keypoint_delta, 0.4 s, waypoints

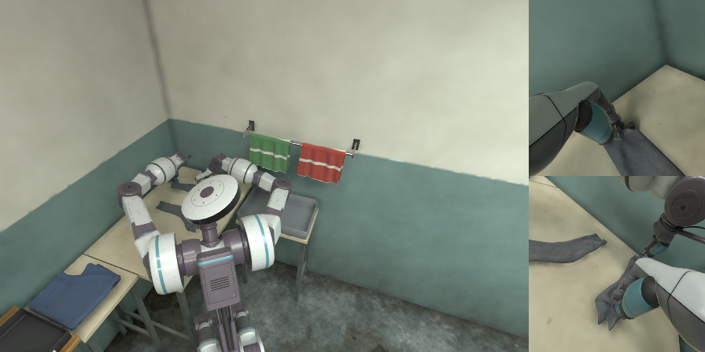R -397 1246 1534, 0 100 -1, -99 0 13, 0, tips 21 50 154, 30 61 154, 6 61 155. L -627 1245 1624, 0 100 0, 91 0 -42, 0, tips 21 -45 155, 30 -63 155, 5 -62 155. Base. Camera 2093, 0 59 80, 100 -1 0

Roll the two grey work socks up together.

R506467465498499495500499503t501512496i499494498m500497499 L494467481501499501501499500t501485496i500509497m500502499 B500500500
